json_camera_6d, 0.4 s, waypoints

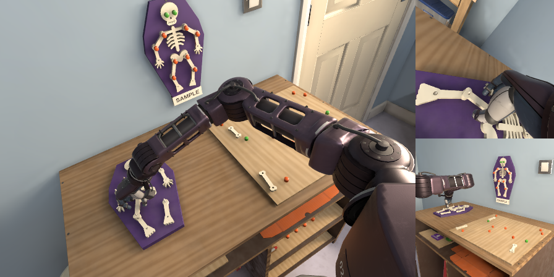R -212 197 712, 16 70 70, -98 19 3, 21, tips 12 16 105, 13 63 106, 6 37 62, -8 34 55, -18 33 50. Base. Camera 640, -13 -71 -69
{"arm": {"position": [-0.212, 0.197, 0.712], "rotation": [0.111, 0.688, -0.717, -0.981, 0.192, 0.031], "gripper": 0.021, "thumb": [0.012, 0.016, 0.105], "index": [0.013, 0.063, 0.106], "middle": [0.006, 0.037, 0.062], "ring": [-0.008, 0.034, 0.055], "little": [-0.018, 0.033, 0.050]}, "base": [0.000, 0.000, 0.000]}

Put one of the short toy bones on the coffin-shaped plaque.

{"arm": {"position": [-0.211, 0.176, 0.697], "rotation": [0.120, 0.686, -0.718, -0.980, 0.198, 0.026], "gripper": 0.021, "thumb": [0.012, 0.015, 0.105], "index": [0.012, 0.063, 0.106], "middle": [0.005, 0.037, 0.062], "ring": [-0.008, 0.034, 0.055], "little": [-0.018, 0.033, 0.049]}, "base": [0.000, 0.000, 0.000]}
